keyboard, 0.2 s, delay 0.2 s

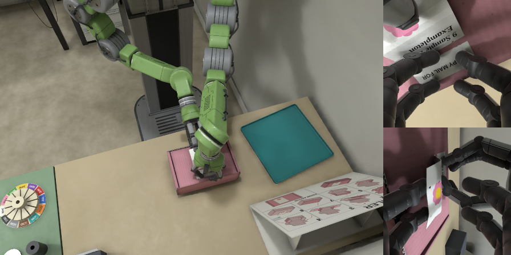R 35 931 434, 26 37 -89, 10 -93 -36, 32, tips 18 -24 147, 18 24 147, -18 23 146, -18 -27 147. L 62 957 354, 1 100 -4, 96 -2 -27, 15, tips 18 16 146, 18 -16 146, -18 -16 146, -18 16 147. Base. Camera 1826, 1 88 48, 100 -1 0

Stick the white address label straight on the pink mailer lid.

R> f1 w1 i4 q3 j2 thumb 1 0 0 ring 0 1 -1 L> z10
